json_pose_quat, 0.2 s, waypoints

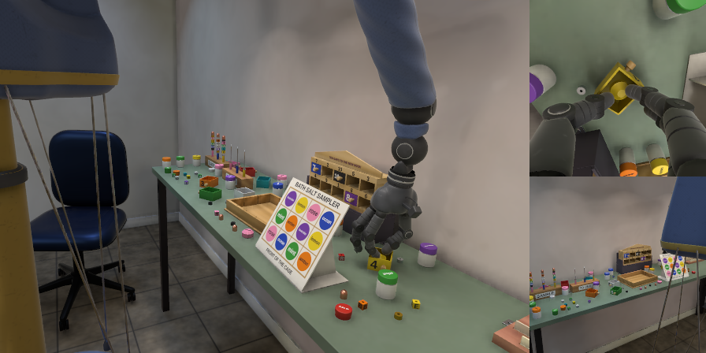R 417 -834 46, 5 13 -99, -72 69 5, 31, tips 0 -17 175, 15 20 178, -15 53 179. Base. Camera -453 -1041 442, 81 53 -26, 55 -83 4
{"arm": {"position": [0.417, -0.834, 0.046], "rotation": [0.050, -0.392, 0.917, 0.051], "gripper": 0.031, "thumb": [0.000, -0.017, 0.175], "index": [0.015, 0.020, 0.178], "middle": [-0.015, 0.053, 0.179]}, "base": [0.000, 0.000, 0.000]}

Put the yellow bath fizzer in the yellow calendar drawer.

{"arm": {"position": [0.416, -0.833, 0.058], "rotation": [0.050, -0.388, 0.919, 0.051], "gripper": 0.030, "thumb": [0.000, -0.019, 0.176], "index": [0.015, 0.021, 0.178], "middle": [-0.015, 0.042, 0.178]}}
